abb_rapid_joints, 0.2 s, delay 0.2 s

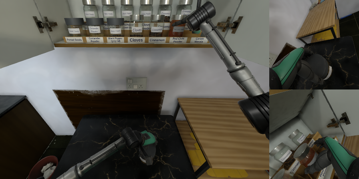R joints 74 29 -38 82 5 -72 123, 712 -251 1498, 92 30 -24, 32 -95 3, 93, tips 16 -7 124, 21 101 125, 4 100 125, -13 100 122, -27 100 105. L joints 22 19 -58 100 27 -59 3, 361 -75 932, -1 0 -100, -57 82 0, 85, tips 15 7 124, 21 -92 125, 3 -93 125, -13 -88 122, -26 -83 111. Torso joints 455. Base. Head 0 36. Camera 89 0 1530, 81 0 -58, 0 -100 0
T_ROB_R: MoveAbsJ [74.1,29.3,-38.0,82.1,5.1,-72.1,122.7], vmax, fine, tool0;
T_ROB_R: g_MoveTo 92.6;
T_ROB_R: Set_thumb [15.5,-7.2,124.1];
T_ROB_R: Set_index [21.0,100.6,125.2];
T_ROB_R: Set_middle [3.6,100.3,125.4];
T_ROB_R: Set_ring [-13.0,100.0,121.8];
T_ROB_R: Set_little [-27.5,100.0,104.6];
T_ROB_L: MoveAbsJ [21.6,18.8,-57.8,100.3,26.6,-59.0,3.4], vmax, fine, tool0;
T_ROB_L: g_MoveTo 85.1;
T_ROB_L: Set_thumb [14.9,7.2,124.2];
T_ROB_L: Set_index [21.2,-92.3,125.4];
T_ROB_L: Set_middle [3.4,-93.5,125.4];
T_ROB_L: Set_ring [-12.8,-88.4,121.8];
T_ROB_L: Set_little [-26.2,-83.2,110.7];
Set_torso [454.7];
Set_base [0.0,0.0,0.0];
Set_head [-0.1,35.5];

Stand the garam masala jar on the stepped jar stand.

T_ROB_R: MoveAbsJ [63.8,41.7,-32.5,105.1,13.9,-78.8,123.3], vmax, fine, tool0;
T_ROB_R: g_MoveTo 92.8;
T_ROB_R: Set_thumb [15.6,-7.7,124.0];
T_ROB_R: Set_index [20.9,100.7,125.1];
T_ROB_R: Set_ring [-13.0,100.3,121.7];
T_ROB_R: Set_little [-28.5,100.4,104.3];
T_ROB_L: MoveAbsJ [19.8,14.3,-49.5,106.3,7.5,-75.5,29.5], vmax, fine, tool0;
T_ROB_L: g_MoveTo 70.5;
T_ROB_L: Set_thumb [15.9,-41.9,124.2];
T_ROB_L: Set_index [20.2,-60.3,121.8];
T_ROB_L: Set_middle [5.1,-78.4,124.4];
T_ROB_L: Set_ring [-12.4,-83.2,121.7];
T_ROB_L: Set_little [-27.1,-86.5,108.7];
Set_base [-0.1,0.0,0.0];
